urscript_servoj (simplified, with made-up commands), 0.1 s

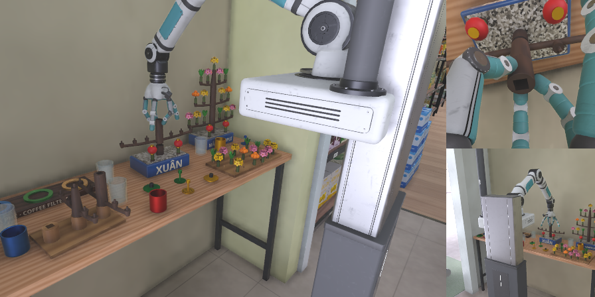R joints 1 54 81 0 44 -18, 681 -8 193, 0 0 -100, 96 29 0, 23, tips 0 -20 145, 89 -29 145, 12 16 146, -11 16 146, -90 -29 145. Torso joints 848. Base. Camera -183 727 500, 56 -75 -34, -79 -61 5
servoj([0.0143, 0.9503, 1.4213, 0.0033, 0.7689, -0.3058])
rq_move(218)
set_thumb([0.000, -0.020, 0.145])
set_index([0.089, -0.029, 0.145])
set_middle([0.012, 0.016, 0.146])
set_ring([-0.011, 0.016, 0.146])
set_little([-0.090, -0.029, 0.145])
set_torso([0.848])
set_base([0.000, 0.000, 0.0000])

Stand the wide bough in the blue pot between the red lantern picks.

servoj([0.0148, 0.9659, 1.4184, 0.0041, 0.7571, -0.3068])
rq_move(241)
set_thumb([0.000, 0.010, 0.125])
set_index([0.089, -0.029, 0.146])
set_middle([-0.004, -0.008, 0.128])
set_ring([0.005, -0.007, 0.128])
set_little([-0.089, -0.029, 0.145])
